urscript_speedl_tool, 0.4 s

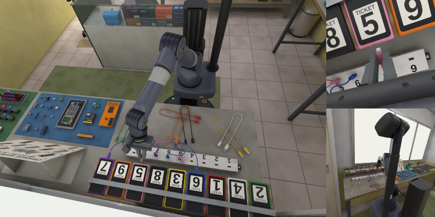R -161 781 247, -6 94 -33, -98 0 20, 12. Base. Camera 908, -7 84 54, 100 8 0

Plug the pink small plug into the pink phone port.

speedl(in_tool([-0.009, 0.001, 0.032, 0.00, 0.01, -0.05]), a=5)
rq_move(255)
set_base([0.000, 0.000, 0.000])
